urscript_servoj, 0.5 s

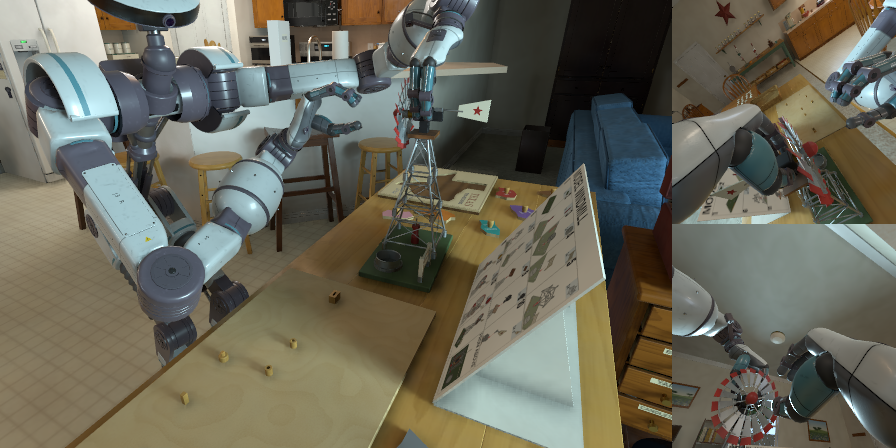R joints 87 8 -83 126 -69 -92 81, 581 199 329, 97 23 0, 6 -26 97, 38, tips 21 29 153, 34 87 154, 10 87 155. L joints 126 58 -69 93 119 -82 -38, 724 260 339, 2 -6 -100, -21 98 -6, 21, tips 22 -36 153, 30 -78 155, 6 -78 155. Torso joints 344. Camera 1108 -537 491, -56 71 -44, 79 61 -2
servoj([1.5185, 0.1445, -1.4444, 2.2036, -1.2031, -1.5988, 1.4185]) # right
rq_move(174) # right
set_thumb([0.021, 0.029, 0.153]) # right
set_index([0.034, 0.087, 0.154]) # right
set_middle([0.010, 0.087, 0.155]) # right
servoj([2.2041, 1.0122, -1.2053, 1.6286, 2.0705, -1.4254, -0.6617]) # left
rq_move(209) # left
set_thumb([0.022, -0.036, 0.153]) # left
set_index([0.030, -0.078, 0.155]) # left
set_middle([0.006, -0.078, 0.155]) # left
set_torso([0.344])

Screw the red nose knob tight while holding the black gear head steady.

set_thumb([0.021, 0.028, 0.154]) # right
set_index([0.034, 0.087, 0.155]) # right
set_middle([0.009, 0.088, 0.155]) # right
servoj([2.2034, 1.0122, -1.2050, 1.6287, 2.0712, -1.4240, -0.6620]) # left
rq_move(181) # left
set_thumb([0.021, -0.028, 0.153]) # left
set_index([0.030, -0.086, 0.155]) # left
set_middle([0.006, -0.086, 0.155]) # left
